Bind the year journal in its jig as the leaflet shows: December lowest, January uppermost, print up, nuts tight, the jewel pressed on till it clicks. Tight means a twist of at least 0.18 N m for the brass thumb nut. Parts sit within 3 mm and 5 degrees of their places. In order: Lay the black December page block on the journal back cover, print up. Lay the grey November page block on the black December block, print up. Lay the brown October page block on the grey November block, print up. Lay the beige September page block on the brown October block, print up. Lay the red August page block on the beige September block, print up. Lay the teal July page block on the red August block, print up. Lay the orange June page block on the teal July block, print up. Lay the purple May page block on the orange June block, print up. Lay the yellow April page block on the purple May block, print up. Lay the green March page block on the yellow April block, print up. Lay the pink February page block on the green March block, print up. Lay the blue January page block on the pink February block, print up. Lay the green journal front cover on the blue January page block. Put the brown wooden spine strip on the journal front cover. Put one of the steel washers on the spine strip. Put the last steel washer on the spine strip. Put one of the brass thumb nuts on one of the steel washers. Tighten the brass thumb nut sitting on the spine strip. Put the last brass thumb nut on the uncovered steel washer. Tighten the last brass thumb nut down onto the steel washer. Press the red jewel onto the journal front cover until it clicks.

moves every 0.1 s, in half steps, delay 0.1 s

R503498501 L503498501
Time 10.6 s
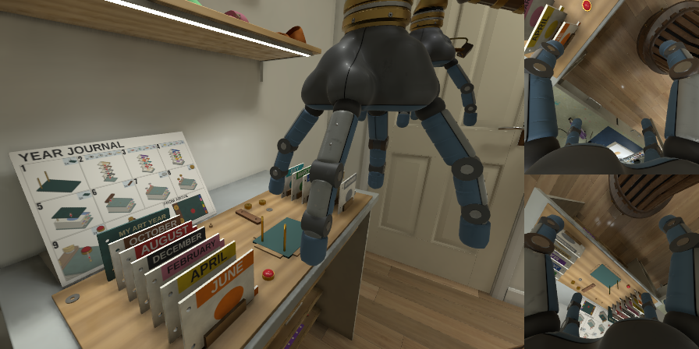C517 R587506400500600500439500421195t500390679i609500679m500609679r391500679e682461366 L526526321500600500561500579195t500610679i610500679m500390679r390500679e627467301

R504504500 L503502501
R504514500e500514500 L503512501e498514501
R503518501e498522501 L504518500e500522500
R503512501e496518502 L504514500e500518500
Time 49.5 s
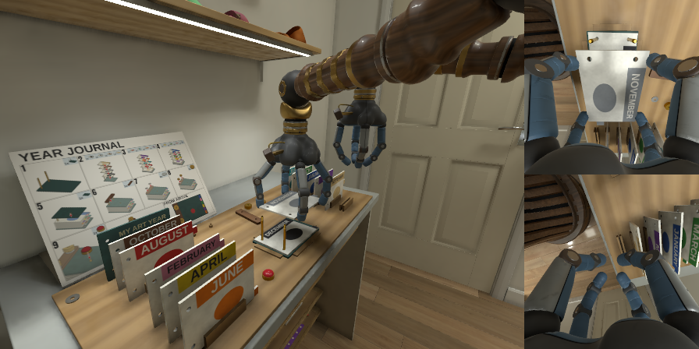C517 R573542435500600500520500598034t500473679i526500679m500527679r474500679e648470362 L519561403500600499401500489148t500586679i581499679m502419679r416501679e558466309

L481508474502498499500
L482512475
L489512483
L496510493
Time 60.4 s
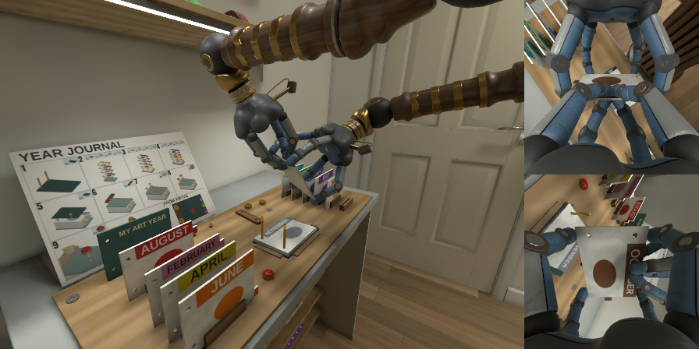C517 R520543405419553476444440557155t500414679i587501679m501588679r414500679e656470363 L513534404551585515578463449005t500513678i512501678m499488678r488500678e552461321

Rt500505501i488499501m499487501r511500501
Rt500508501i485499501m499484501r514500501 Lt499488493i482492489m504520487r519506488
Ri487499501m499487501r512501501
Rt500507500r512503500
Ri489496500r511504500
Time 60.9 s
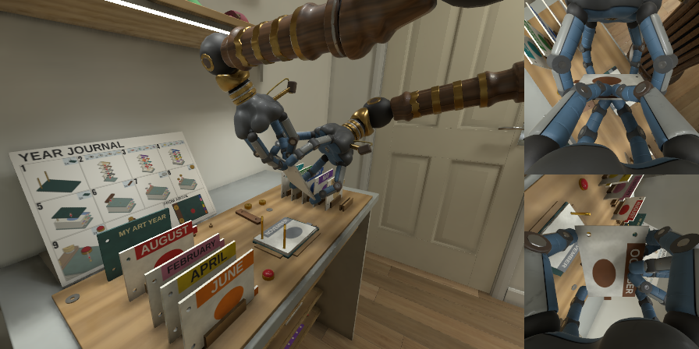C517 R520543405419553476444440557147t500416679i583502679m502583679r418498679e656470363 L513534403551585515578462449005t500513678i512501678m499488678r488500678e552461321

Rm497490500
Ri489495500m496490500r511504500 Lt499491495i486496492m503515491r514504492
Lt500497498i495498497m501505497r505502497
L499492498t500501500i501500500m500499500r499500500
Ri489494500r511505500 L491478496498500508500t500501500m500499500r499500500
L481462490496502518500t500501500i502499500m501499500r499500500
L469456476495512525500t500502499i502499499m501498499r499501499
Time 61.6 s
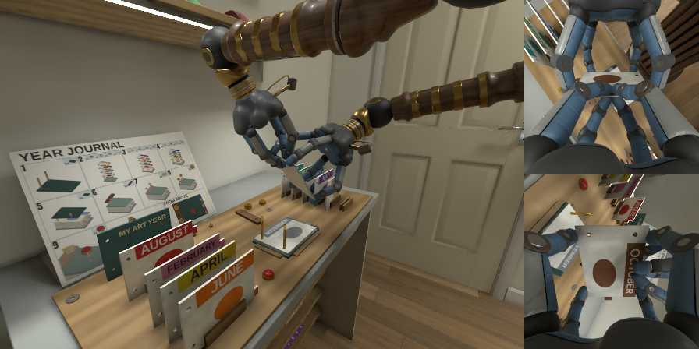C517 R520543405419553476444440557147t500416679i583502679m502583679r418498679e656470363 L511531403547587514579465450009t500515678i514501679m498486679r485499679e552461321

R502500499501500497500i488494500m494490500r511506500 L461460462497524529500t500506500i506499500m500493500r495500500
R501502497500506491500 L457474450501538527500t500511500i512500500m500488500r489500500
R497506495498514483500 L456486444502548524500t500509501i511500501r489500501
R496512493495522473500 L456492439502550521500
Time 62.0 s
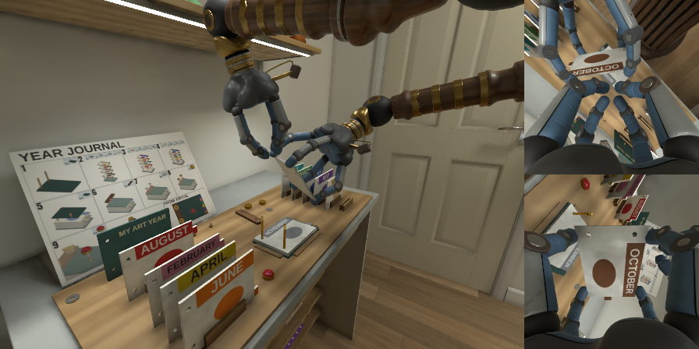C517 R521544405421557478443443560147t500416679i583501679m502583679r417498679e656470363 L502524394530595506572481433025t500523678i522500678m499478678r479500678e554463316

R496516493493530465500 L458494439504550520500m501497501
R495518491494534463500i489493500m494490500e481500494 L462502437504550520500m501498500
R495518491494534460500e471502502 L465510439502552517500
R496518493493534458500 L471518441503554514500
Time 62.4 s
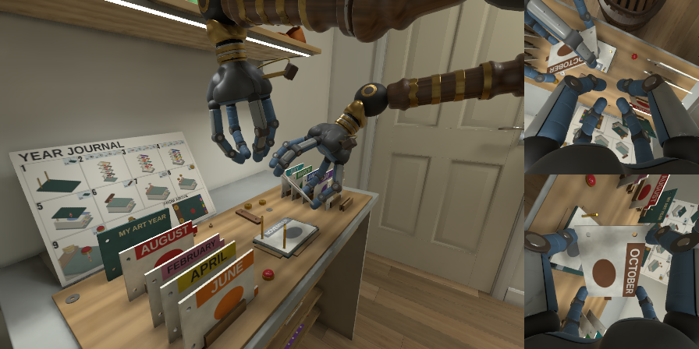C517 R520549404434575491446462575148t500415679i583501679m502583679r417498679e655469361 L492524381516599500543493410033t500526679i526500679m500474679r473500679e554465309

R494520494493534458500i488492500m493491500r511507500 L472526440504552512500
R493520495493534458500 L477532440503552510500
R494520494492534459500 L478534442502554508500
R495520496492534459500 L478536442504554507500
